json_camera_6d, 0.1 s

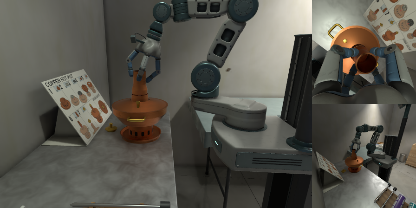R -68 -118 859, -35 89 28, 0 -30 95, 47, tips 0 -32 156, 35 0 157, 0 34 157, -35 0 157. Base. Camera 1223, 0 -96 -28
{"arm": {"position": [-0.068, -0.118, 0.859], "rotation": [-0.936, -0.337, -0.104, 0.001, -0.300, 0.954], "gripper": 0.047, "thumb": [0.000, -0.032, 0.156], "index": [0.035, 0.000, 0.157], "middle": [0.000, 0.034, 0.157], "ring": [-0.035, 0.000, 0.157]}, "base": [0.000, 0.000, 0.000]}

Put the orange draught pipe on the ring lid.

{"arm": {"position": [-0.069, -0.115, 0.861], "rotation": [-0.941, -0.323, -0.098, 0.001, -0.293, 0.956], "gripper": 0.032, "thumb": [0.000, -0.015, 0.150], "index": [0.007, 0.001, 0.144], "middle": [0.000, 0.003, 0.142], "ring": [-0.007, 0.001, 0.145]}, "base": [0.000, 0.000, 0.000]}
